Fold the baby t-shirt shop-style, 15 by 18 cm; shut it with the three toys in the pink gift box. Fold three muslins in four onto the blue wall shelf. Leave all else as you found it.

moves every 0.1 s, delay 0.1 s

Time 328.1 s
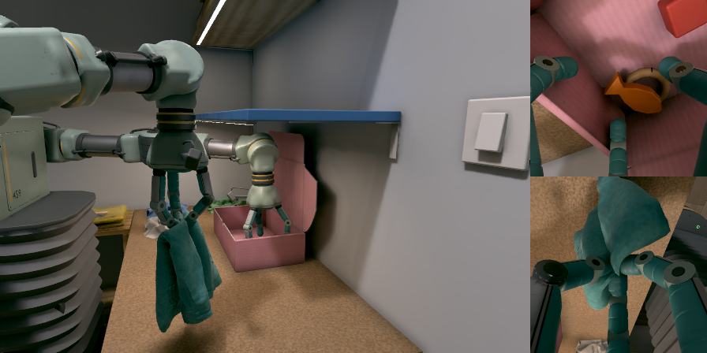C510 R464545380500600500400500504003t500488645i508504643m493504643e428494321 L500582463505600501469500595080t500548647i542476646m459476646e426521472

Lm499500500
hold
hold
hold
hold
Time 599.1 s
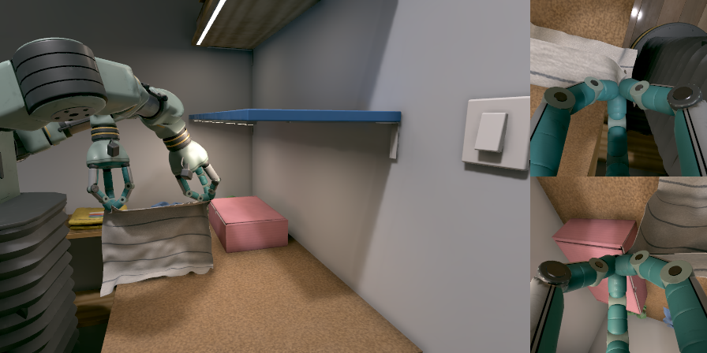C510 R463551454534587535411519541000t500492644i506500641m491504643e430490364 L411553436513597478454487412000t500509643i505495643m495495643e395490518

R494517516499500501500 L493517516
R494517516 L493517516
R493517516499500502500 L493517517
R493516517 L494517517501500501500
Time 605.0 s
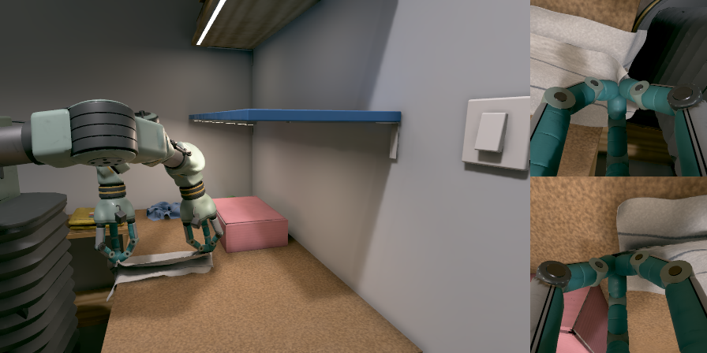C510 R463587454519597516408511538000t500492644i506500641m491504643e435509379 L410588439504600493454495411000t500509643i505495643m495495643e404511510

R501505494 L501506494
R499502497499500500500
R499500499
hold
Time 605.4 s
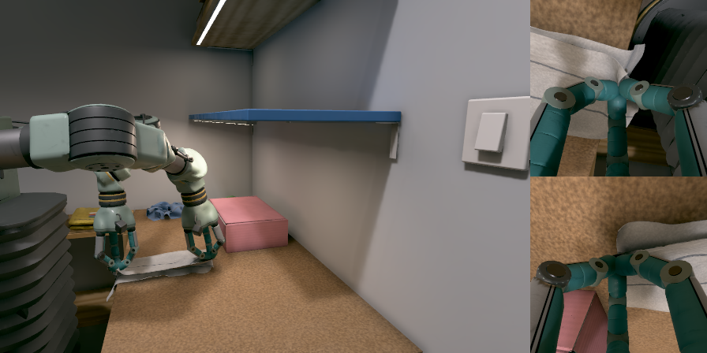C510 R464589452518597515408511538000t500492644i506500641m491504643e435510378 L411590437503600494455496411000t500509643i505495643m495495643e405512508

hold
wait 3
R498499501
hold
L499499501
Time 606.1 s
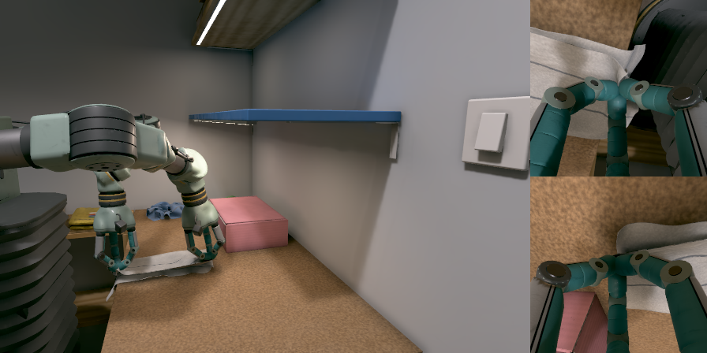C510 R464589452518597514408511538000t500492644i506500641m491504643e435510379 L411590437503600493455496411000t500509643i505495643m495495643e405512508

hold
L499499500
hold
R499499499 L499500499
R500501496 L499501498
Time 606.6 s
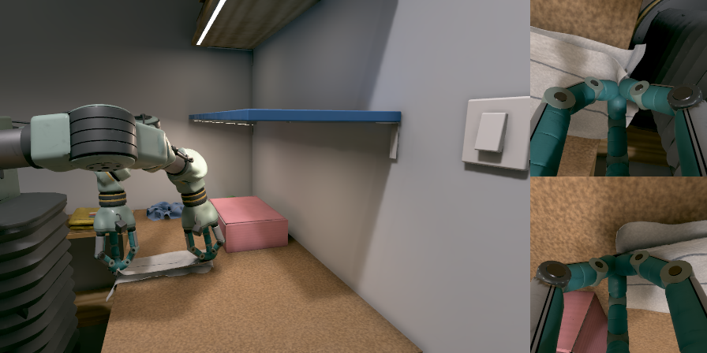C510 R464589452518597514408511538000t500492644i506500641m491504643e435510379 L411590437503600493455496411000t500509643i505495643m495495643e405512508

R501502493 L499502498501500500500
R501503492499500501500 L499502498
R501502492 L499502498m520513484
R501502492 L500503498
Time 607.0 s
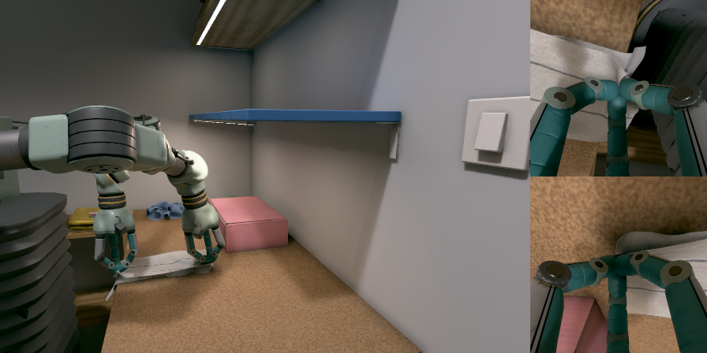C510 R464591450517598514408511538000t500492644i506500641m491504643e435510377 L411591436503600494454496411000t500509643i505495643m495495643e405513507

R501502492499500500500 L500503497501500500500
R501503493 L499503497
R501502494
hold
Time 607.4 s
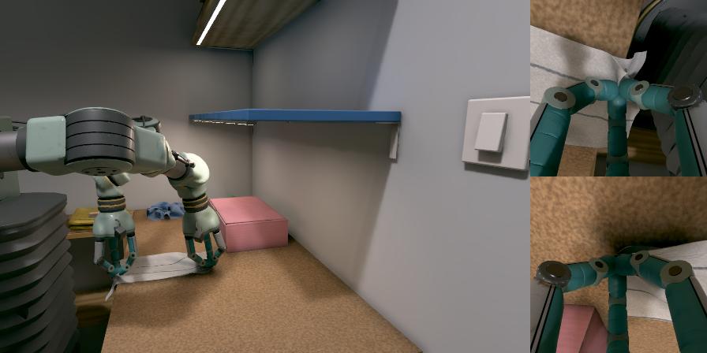C510 R465592447517598513408511538000t500492644i506500641m491504643e435511376 L411593435503600495454497411000t500509643i505495643m495495643e406514505

L499499500
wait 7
Rt500512493i485495491m519491488 L498499500t500488493i484511487m515511488
R499498500t500509495i488497494m515493492 Lt500491495i487509491m512509492
Rt500508496i490498495m513494493 Lt500492496i489508492m510508493
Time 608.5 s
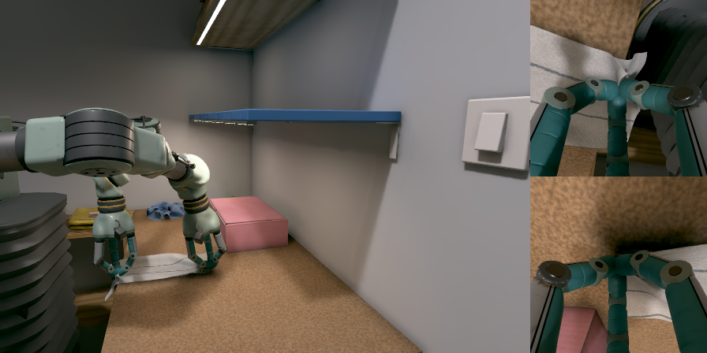C510 R465592447517598513408511538000t500491644i506500642m491504643e435511375 L411593435503600495454497411000t500509643i506495643m495495643e406514505

Rt500502499i497502499m506497497 L498498499t500498499i496504497m503503498
R499498500t500493502i507507504m496503502 Lt500506502i507497502m493497502
R500498500t500490503i510509505m493505503 L497498500t500509503i511495503m489495503
Rt500490503i511509505m492505503 Lt500509503i511495503m489495503
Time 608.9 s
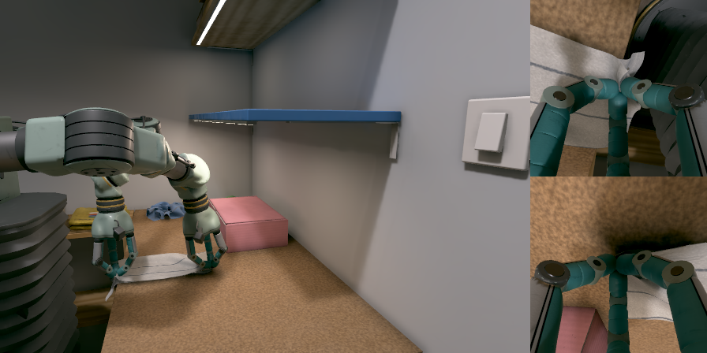C510 R465592447517598513408511538006t500488645i509504644m490505644e435511375 L411593435503600495454497411005t500512645i508495644m492495644e406514505

Rt500495501i506505502 Lt500505502i506497502m494497502
Rt500499500i502502500m498501500 Lt500501500
hold
Rt500499500i501500500m499501500 L499499499t500503500i502498500m498499500
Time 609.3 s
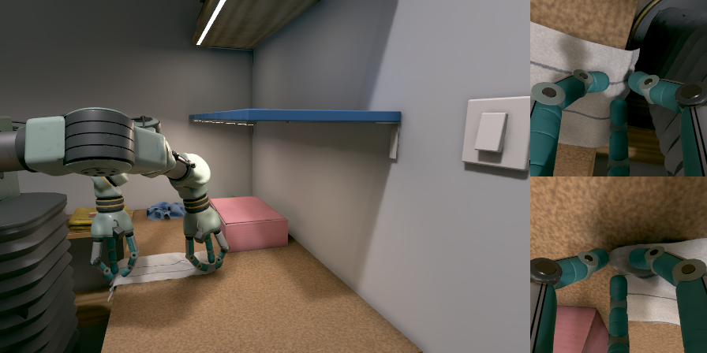C510 R466592447517598513408511538022t500481647i516510647m484509647e435511375 L410593435503600495454497411022t500519647i516491647m484491646e406514505

Rm498501500 Lt500503500
R499498500t500497500i503502500m497502500 L498498499t500505500i504497500m496497500
Rt500497500 L498498499
R499497499t500496500i504502500m496502500 L497497498t500505500i505498500m495497500
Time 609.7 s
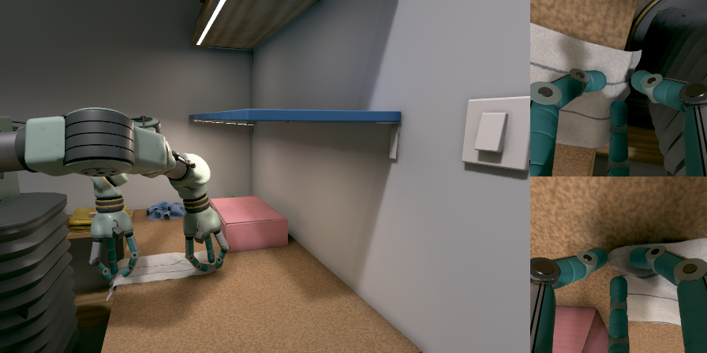C510 R466592447517598513408511538026t500479647i518510647m482510646e435511375 L410593435503600495455497411028t500523647i519489647m481489646e406514505

R499496499t500497500 L498497498
R498491498t500495500i505502500m495503500 L498492499t500505500i505498500m495498500
R496485497 L498485499
R494478496t500495500i505503500m496503500 L498478499t500504500i504498500m496498500
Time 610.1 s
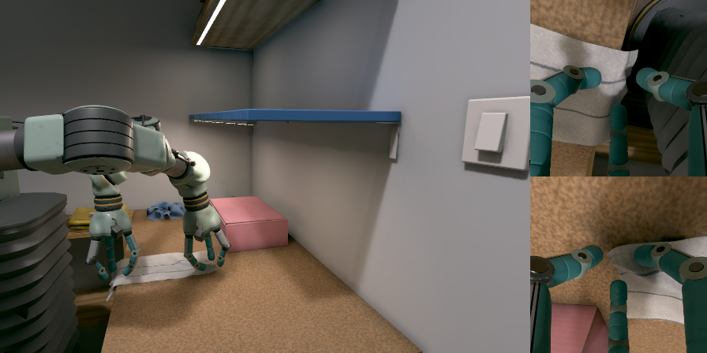C510 R465590446517598513408511538035t500474647i522513647m478513646e435510375 L410591434503600495455497411039t500528647i524486647m476486646e406513504

R491475495m497502500 L498475498
R489474493501500500500t500496500i504502500m496502500 L498475498t500503500i503498500m497498500
R487477491502500500500 L498475498498500498500
R486480489504499499500t500497500i502502500 L498478497497500495500t500502500
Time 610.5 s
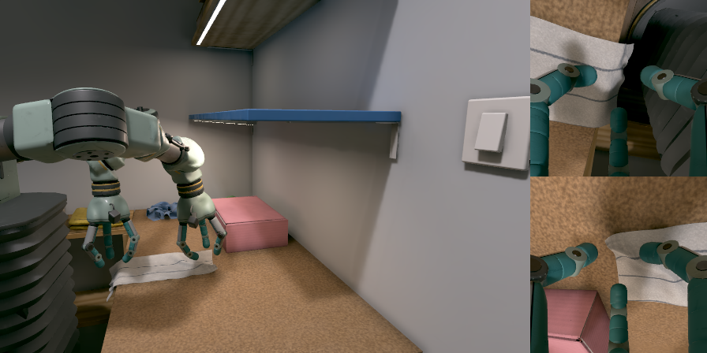C510 R462581444517598514408511538045t500469647i527515647m473515646e434505371 L409582434503600495455497411047t500532647i527485647m473484647e406507504

R485483489506499498500i501501500m499501500 L498480497496500493500
R486486490506499498500 L498484497496500493500
R489490492505500499500 L498488498497500495500
R493494495 L499493499498500497500
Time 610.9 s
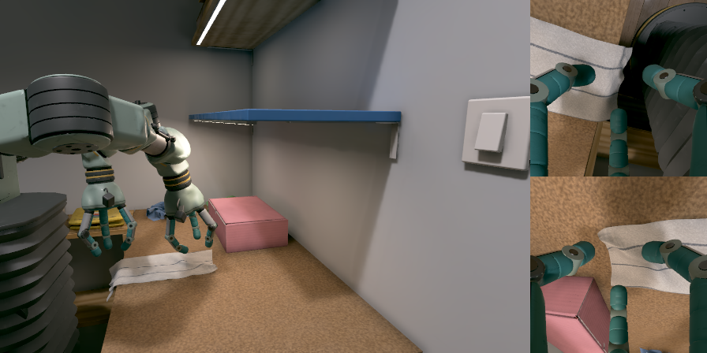C510 R457575440519596521408510538049t500467647i528516647m472516647e433501360 L409575432512599490454496411049t500533647i528484647m472484647e404502507

hold
hold
hold
hold
B499500500
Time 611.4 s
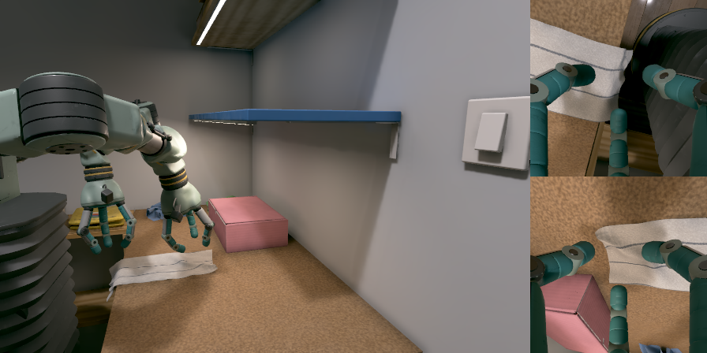C510 R457575439519596522408509538049t500467647i528516647m472516647e433501359 L409574432513598489454496411049t500533647i528484647m472484647e404502507

B493499500
B481498500
B467497500
B454496500
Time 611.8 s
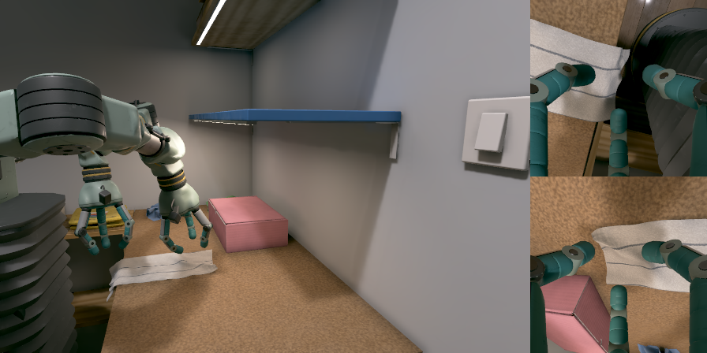C510 R454576439519596522408509538049t500467647i528516647m472516647e429501358 L407575431512599489454496411049t500533647i528484647m472484647e400502506

B445495500
B440495500
B439495499
R502501501500500500500 B441495499
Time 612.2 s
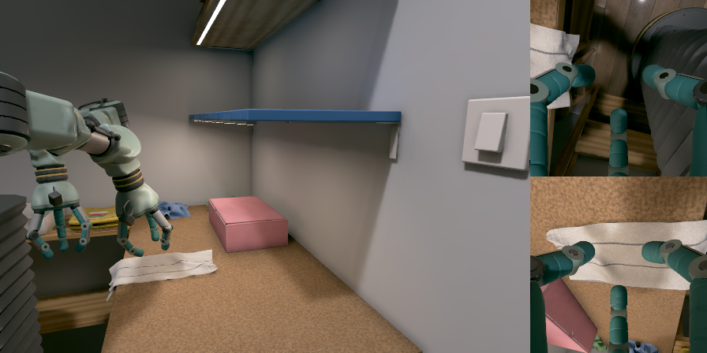C510 R428574430519596522408510538049t500467647i528516647m472516647e402501348 L381574422513598489454496411049t500533647i528484647m472484647e373502496

B446495500
B455495500
R500500501 B466497500
B478498500
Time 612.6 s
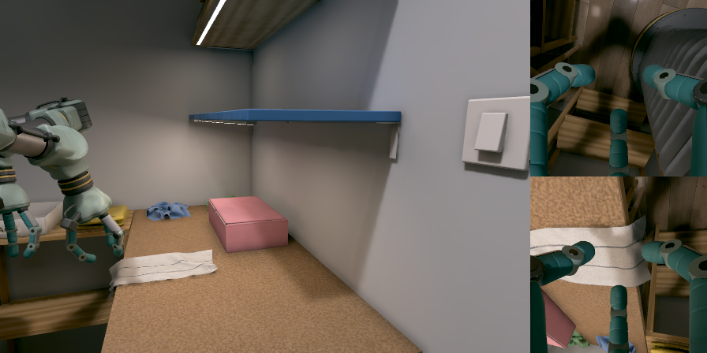C510 R409574423520595522408510538049t500467647i528516647m472516647e386501343 L362574416513598489454496411049t500533647i528484647m472484647e357502491

hold
hold
hold
hold
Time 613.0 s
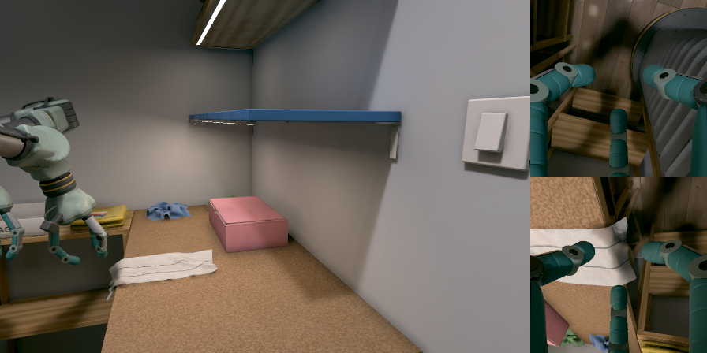C510 R404575422519596522408510539049t500467647i528516647m472516647e381501342 L357574414513599489454496411049t500533647i528484647m472484647e351502489

hold
hold
hold
hold
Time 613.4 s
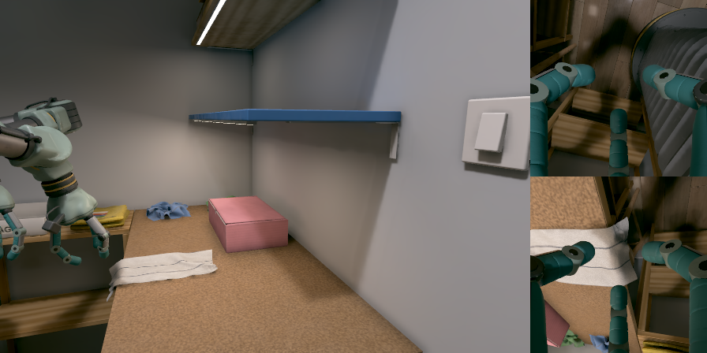C510 R404575422520596522408510539049t500467647i528516647m472516647e381501341 L357574414513598489454496411049t500533647i528484647m472484647e352502489

hold
hold
hold
hold
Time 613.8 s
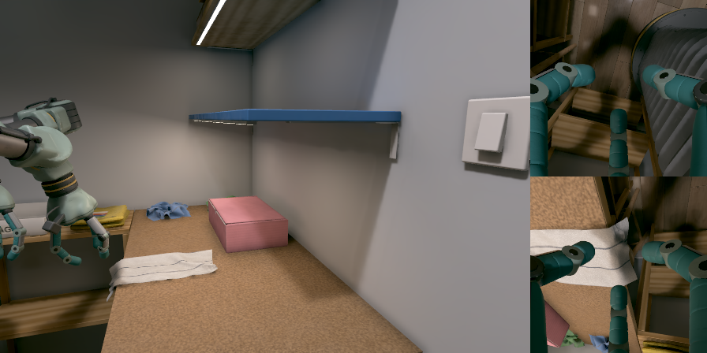C510 R404575422519596522408510539049t500467647i528516647m472516647e381501341 L357574414513599489454496411049t500533647i528484647m472484647e351502489

hold
R499498500e500503501 L499498500e499502501
Re499504501 Le499503502
Re499506501 Le498504502
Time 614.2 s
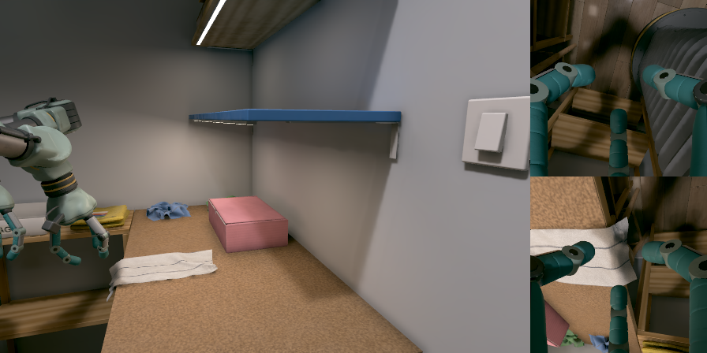C510 R404575422519596522408510538049t500467647i528516647m472516647e380501341 L357574414513599489454496411049t500533647i528484647m472484647e351502489

Re498507501 Le497505502
Re498508500 Le496506502
Re497509500 Le496508502
Re497509500 Le495508503
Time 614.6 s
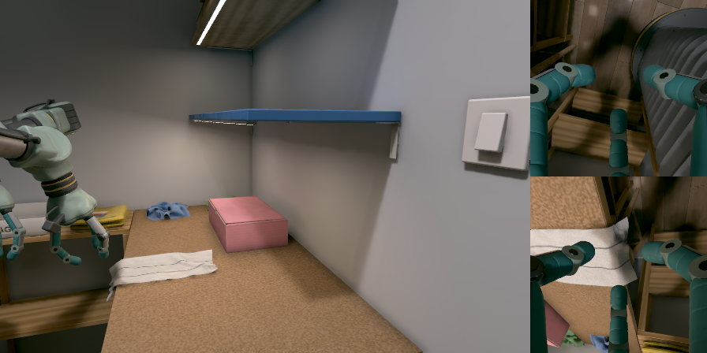C510 R404575422519596522408510538049t500467647i528516647m472516647e380503341 L357574414513599489454496411049t500533647i528484647m472484647e350503490

R499498500e497511501 Le495509502
Re497511501 Le494509502
Re496512501 Le494509502
Re496512501 Le494510502
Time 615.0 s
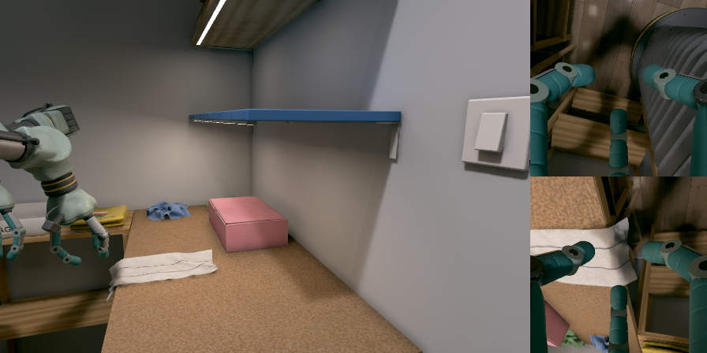C510 R404575422519596522408510539049t500467647i528516647m472516647e378507340 L357574414513598489454496411049t500533647i528484647m472484647e348507490

Re496512502 Le494510502
Re496512502 Le494510502
Re496511502 Le494509501
Re497510502 Le495509501
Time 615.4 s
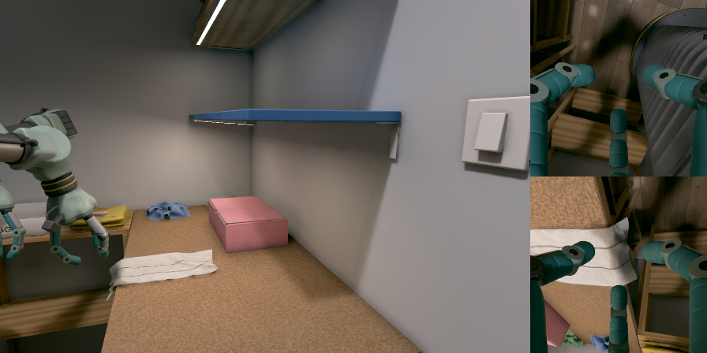C510 R404575422519596522408510539049t500467647i528516647m472516647e376510340 L357574414513598489454496411049t500533647i528484647m472484647e346509491

R499499500e498509502 L499499500e496507501
Re499508502 Le497507501
hold
hold
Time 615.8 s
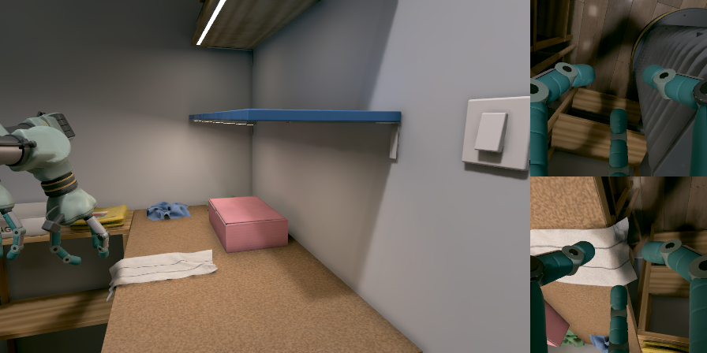C510 R404575422519596522408510538049t500467647i528516647m472516647e375513340 L357574414513598489454496411049t500533647i528484647m472484647e344512491

hold
hold
hold
hold
L499500500
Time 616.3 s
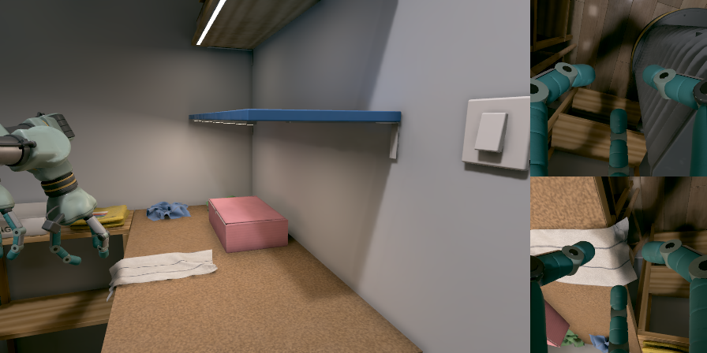C510 R404575422519596522408510538049t500467647i528516647m472516647e375514340 L357574414513599489454496411049t500533647i528484647m472484647e344512491

Ri501500500m499500500
R498499500500499499500 L500500502
R498499498500497498500t500499500i501501500 L500499503499499499500
R497499496500494497500 L501499506499499498500
R496499494499491496500t500499500i501501500m499501500 L502499508499499497500
R495500493499488495500 L504500511498498497500
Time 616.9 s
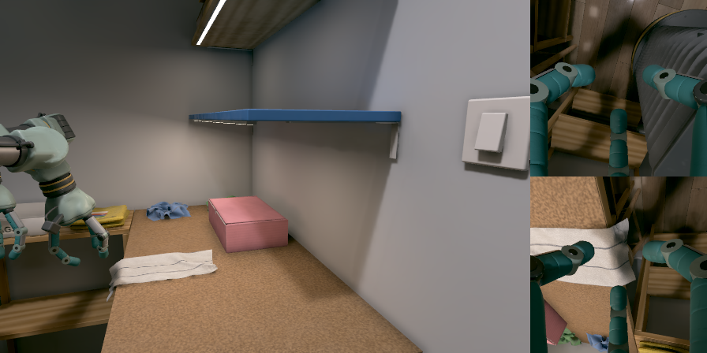C510 R404575421521595523407512535051t500466647i529517647m471516647e375514339 L358574415514598488455496411049t500533647i528484647m472484647e344512492

R495500493499486494500t500499500i501501500m499501500 L505500512498497497500
R495500493499485493500 L505501513498497496500
R495500493499485493500t500498500i501501500m499501500 L505501512498498496500
R495500493499486493500 L504501512497498496500
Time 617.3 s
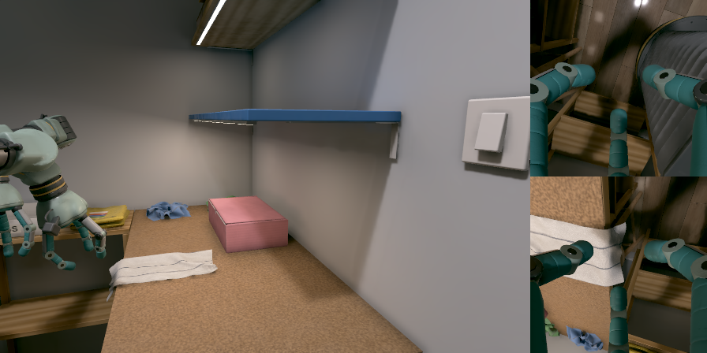C510 R403575418523594525404519518053t500466647i530518647m470517647e374514335 L360575420519597486457496410049t500533647i528484647m472484647e342513497

R495500494498486493500i501500500m498501500 L504501512497497496500
R495500495498486493500 L505501513497497497500
R495501496499486493500t500499500i501500500 L505501513497497497500
R496501495499486493500 L505501513497497497500
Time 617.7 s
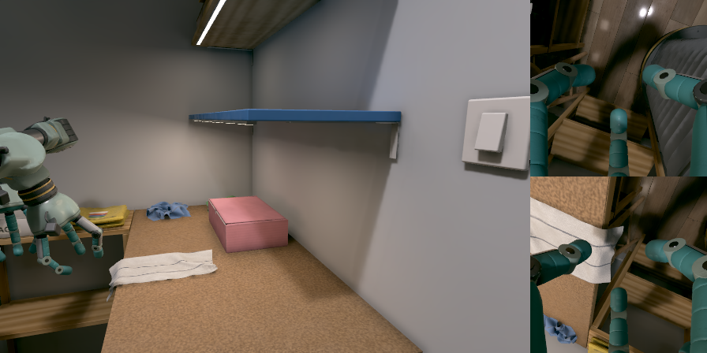C510 R401576416527592528404528499056t500464647i531518647m469518647e373514330 L362575424524596483460494409049t500533647i528484647m472484647e339516503

R496501496499486493500t500499500i502501500m499500500 L505501512498497496500t500501500i501499500m499499500
R496501496498486493500t500499500 L505501511498497496500
R497501497498486493500t500499500m499501500 L505501512497497496500
R497501497498486493500t500499500 L505502512497497497500
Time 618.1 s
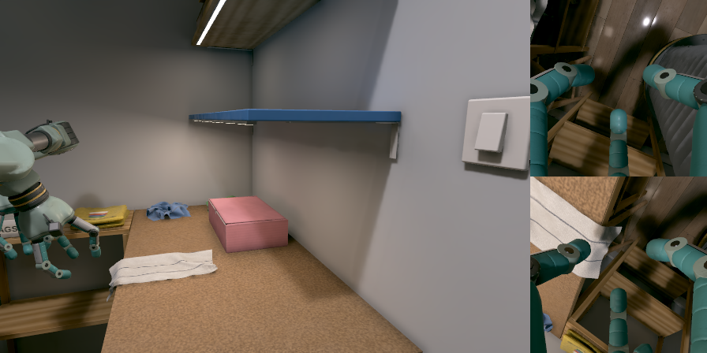C510 R400576414530590532409537481058t500463647i532519647m468518647e372515326 L365576429529594481463493407051t500534647i529483647m471483647e337518509

R497501498499486493500t500499500i501501500m499501500 L505502512497497497500
R497502498499486493500 L505502511497497497500
R498502498499486493500t500498500i501501500m499501500 L505501511497497497500
R499502499498487493500t500499500 L505502512497497497500
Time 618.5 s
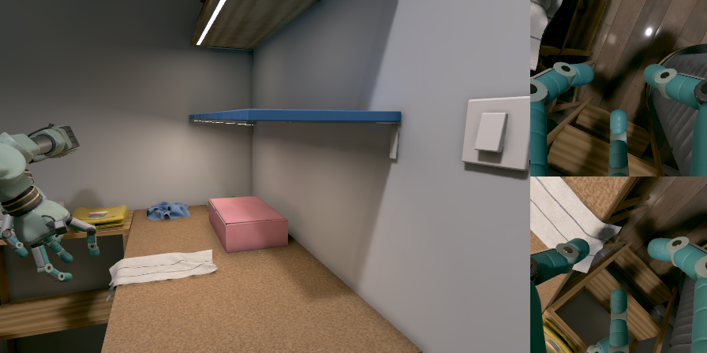C510 R399577414532588536418544464060t500462647i533519647m467519647e371516323 L367577433534592479467490406052t500534647i529483647m471483647e334521515

R499501500498487493500t500499500i501501500m499501500 L505502512497497497500
R498502501499487493500t500499500m499500500 L505502512497496497500
R499502502499486493500i501501500m498500500 L505502512496496497500m499500500
R499503503499486493500i501500500m499500500 L505502513496496497500
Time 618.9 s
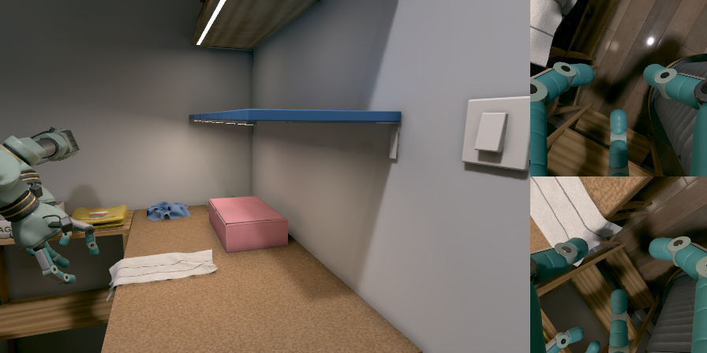C510 R399578414533586540430550449063t500461647i534520647m466520647e371517321 L370578438538589476470488405052t500534647i529483647m471483647e331524520

R499503503499487493500t500499500i501500500m499501500 L505502513496496497500
R498503504500487493500 L505502514496495498500
R499503504500487493500t500499500i501501500m499501500e500504498 L505503514496495498500t500501500i501500500
R499503505500487492500t500499500 L505503513495495498500
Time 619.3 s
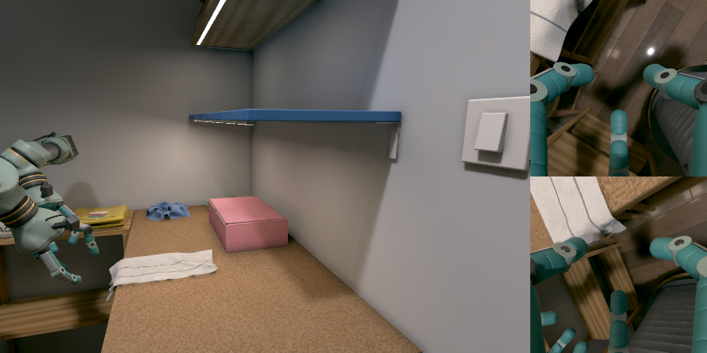C510 R399580415533583545445556437065t500460647i535520647m465520647e371520320 L372579443542587474475483405052t500534647i529483647m470483647e327528525

R499504506500487492500t500499500i501501500m499500500 L505503513495495498500
R499504507500487492500 L505503514495495499500
R499505506500487492500t500499500i501500500m499501500 L505503513496495499500i501499500m499499500
R499505506501487492500i501500500m499501500 L505504513496495498500
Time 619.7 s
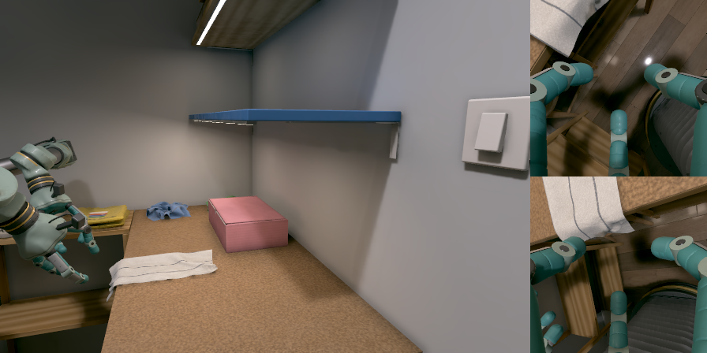C510 R399581418533580551463560429066t500459647i535521647m464521647e371521319 L375581448546584471481478404053t500535647i530483647m470483647e322533530

R499505507501488492500t500498500i502501500m498501500 L505503512496495498500
R499505508501488492500t500499500 L505504512495495498500
R499506508500488491500t500499500 L505504511495496498500t500501500
R500506508500488491500 L506504511495496498500
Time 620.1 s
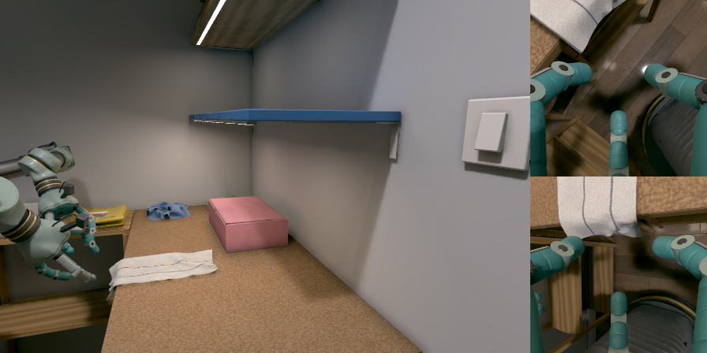C510 R399584420532576557482564425069t500457647i537521647m463521647e372524319 L377583453549581470487472405055t500535647i531482647m469482647e318537534

R500506507500488490500t500499500 L506504510496496498500
R500506507500488490500 L506504509496497497500
R499507507500488490500t500498500i501501500m499501500 L505505508496497497500
R500507508500489490500t500499500e503505503 L506505507496498496500
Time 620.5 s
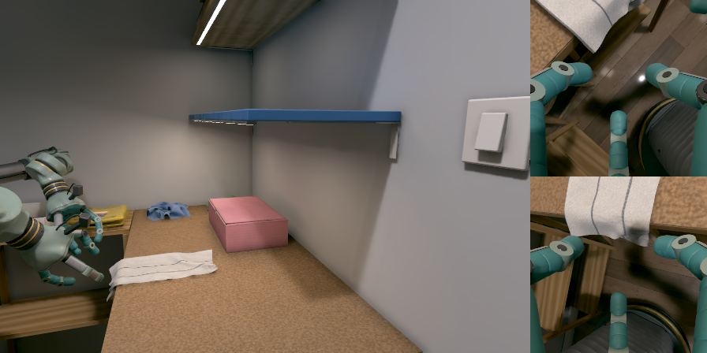C510 R400586424532572561502564423070t500457647i537522647m463522647e374527319 L380585457553578467491467406055t500536647i531482647m469482647e314542537

R500507507500489489500t500499500 L506505505497498496500
R500507507500490489500t500499500i501500500 L506505504497498496500
R500507506500490489500i502501500m498501500 L506505503497499495500
R500508506499489487500t500499500 L506507502497499494500
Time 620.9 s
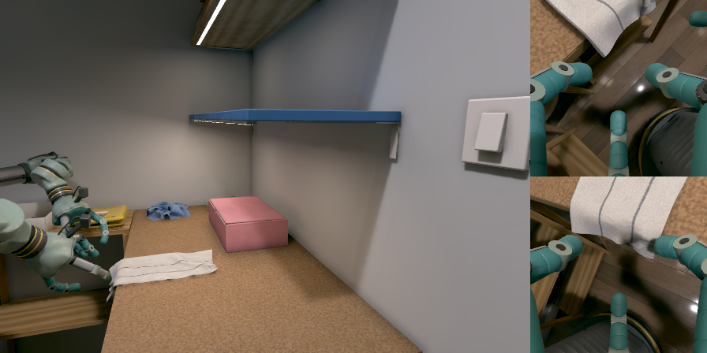C510 R400589427532568566522562425072t500456647i538522647m462522647e375530320 L382587459558574465492463408055t500536647i531482647m469482647e311547539

R501510506498488486500t500498500 L506508501498499493500
R501512506498488484500 L506510500498499492500
R502513506498489483500m499500500 L506510499498499491500
R501514506498490484500i501500500 L506511498497499491500
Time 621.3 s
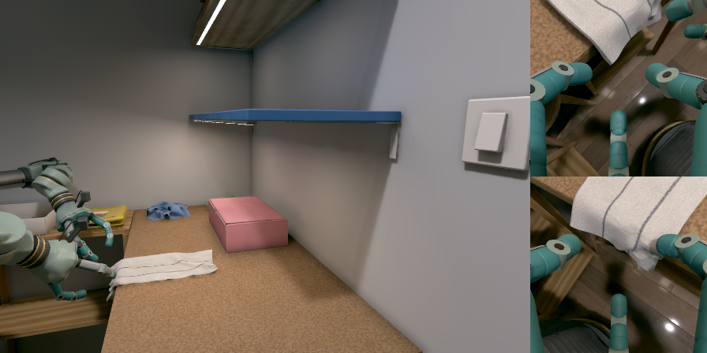C510 R401593429534563570544555429076t500454647i540523647m460523647e376534322 L385590460564567464490461409055t500536647i531482647m469482647e310552540

R502513507498491486500 L506510497498499491500
R504510507499494489500e504519504 L505509498498499493500
R506507508500496493500e504517506 L504507498e500509500
R510504509e504511508 L504505498500500498500
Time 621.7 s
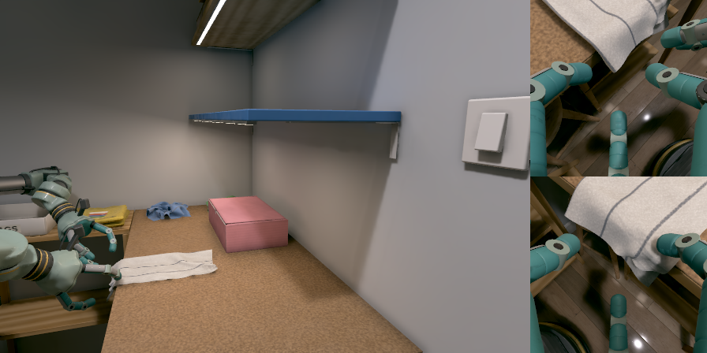C510 R402599433537558573563542434077t500453647i540523647m460523647e378543323 L388595459572558462486459410055t500536647i531482647m469482647e308560541

R514501510 L504502498
R516502510 L502503498
R516500510 L501501499
R512499507 L500500499
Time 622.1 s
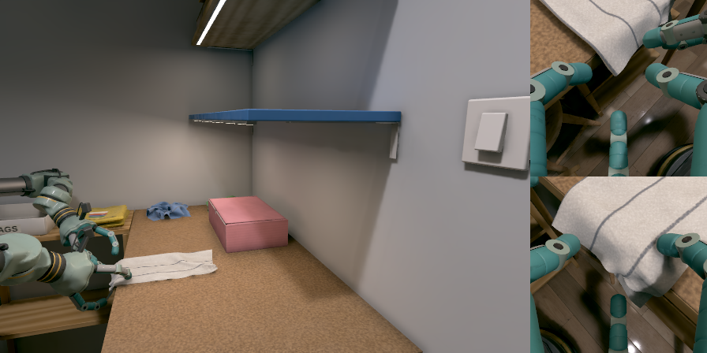C510 R407600436537557573564541435077t500453647i540523647m460523646e379543327 L390596459573557463486459410055t500536647i531482647m469482647e309561540

R508499505 L500499499
hold
hold
hold
